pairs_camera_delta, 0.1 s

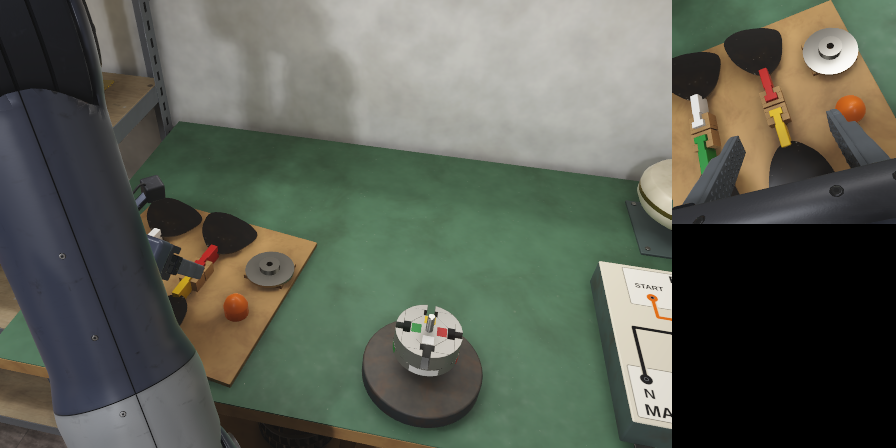R -243 55 826, 25 24 94, 90 28 -32, 80. Base. Camera 692, 2 -76 -65

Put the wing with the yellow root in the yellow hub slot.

position x=-11 y=+4 z=+11 rotation rx=-0.6 ry=-3.6 rz=-2.8 | base forward=+0 left=+0 turn_left=+0.0
